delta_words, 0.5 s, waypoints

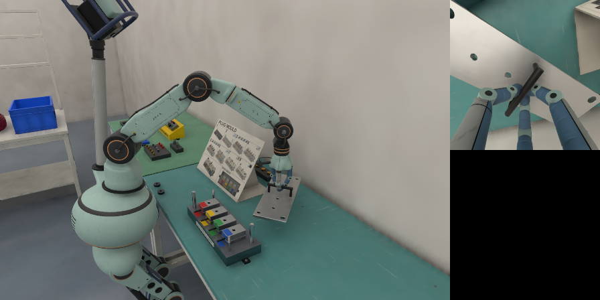R 211 630 1085, 1 100 0, 35 0 94, 0, tips 0 -13 145, 5 2 145, -4 2 146. Base. Camera 765, -1 39 92, 100 2 0

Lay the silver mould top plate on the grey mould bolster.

R left 96 up 55 near 54 tipnear 1 ccw 33 tipleft 1 open 30t500524485i471483472m531483470 B499500500
